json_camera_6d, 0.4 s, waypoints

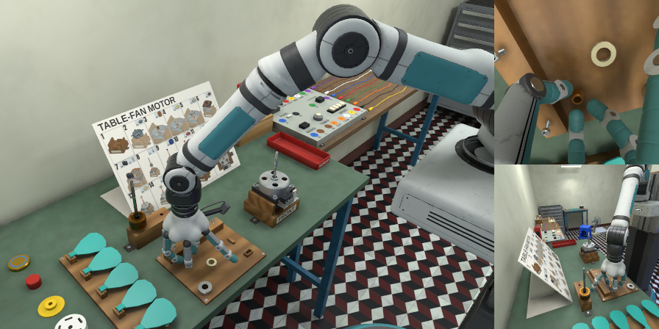R -144 224 949, -4 82 57, -45 49 -74, 24, tips 0 -20 147, 109 -35 133, 12 16 147, -12 16 146, -90 -29 144. Base. Camera 761, 4 -82 -57
{"arm": {"position": [-0.144, 0.224, 0.949], "rotation": [0.891, 0.283, -0.353, -0.452, 0.494, -0.743], "gripper": 0.024, "thumb": [0.000, -0.020, 0.147], "index": [0.109, -0.035, 0.133], "middle": [0.012, 0.016, 0.147], "ring": [-0.012, 0.016, 0.146], "little": [-0.090, -0.029, 0.144]}, "base": [0.000, 0.000, 0.000]}

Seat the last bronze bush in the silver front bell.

{"arm": {"position": [-0.145, 0.230, 0.953], "rotation": [0.891, 0.288, -0.351, -0.452, 0.493, -0.744], "gripper": 0.024, "thumb": [0.000, -0.020, 0.147], "index": [0.113, -0.037, 0.129], "middle": [0.011, 0.016, 0.147], "ring": [-0.012, 0.016, 0.146], "little": [-0.090, -0.029, 0.144]}, "base": [0.000, 0.000, 0.000]}
